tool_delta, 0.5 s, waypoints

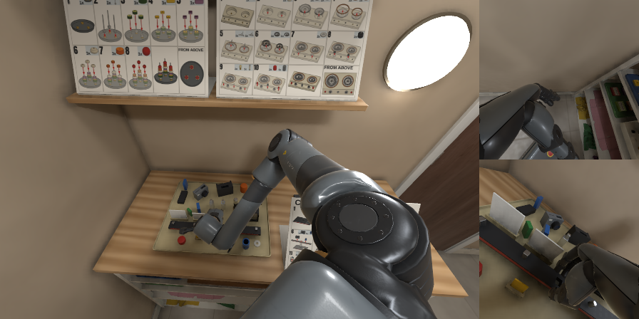R -112 740 389, 0 100 0, 8 0 100, 28, tips 16 24 123, 25 68 125, 6 69 124, -13 42 57. L -358 928 -129, 41 60 69, 81 -59 3, 96, tips 17 13 122, 29 -106 123, 6 -107 125, -18 -107 121. Base. Head -40 42. Camera 1654, 0 67 74, 100 0 0

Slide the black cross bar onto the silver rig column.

R500500486500500500485t504531489i498481494m500484494r500500500 L500500500 B500500500
